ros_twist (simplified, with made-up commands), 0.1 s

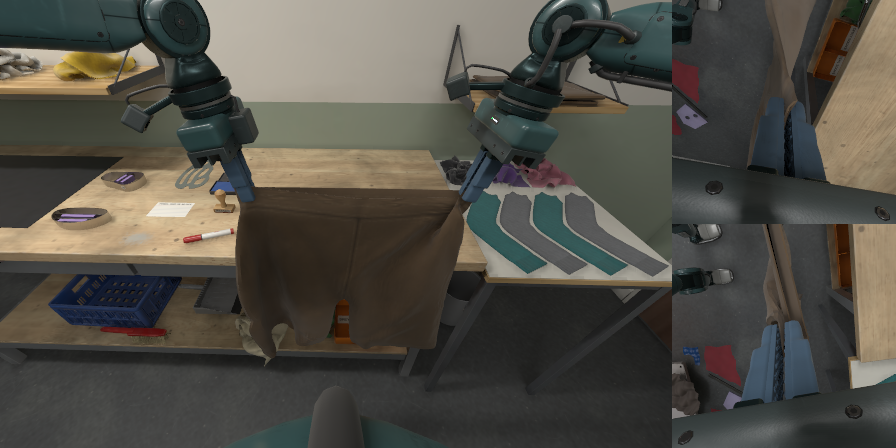R 469 -207 963, -1 19 -98, 100 3 0, 4. L 464 135 966, 0 -17 -98, 100 0 0, 3. Base. Head 0 40. Camera 114 0 1196, 76 0 -64, 0 -100 0

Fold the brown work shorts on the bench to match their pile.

right_twist: {linear: {x: 0.000, y: 0.000, z: 0.000}, angular: {x: 0.00, y: 0.00, z: 0.00}}
right_gripper: {position: 0.006}
left_twist: {linear: {x: 0.000, y: 0.000, z: 0.000}, angular: {x: 0.00, y: 0.00, z: 0.00}}
left_gripper: {position: 0.000}
cmd_vel: {linear: {x: 0.000, y: 0.000}, angular: {z: 0.00}}
head: {pan: 0.00, tilt: 0.00}
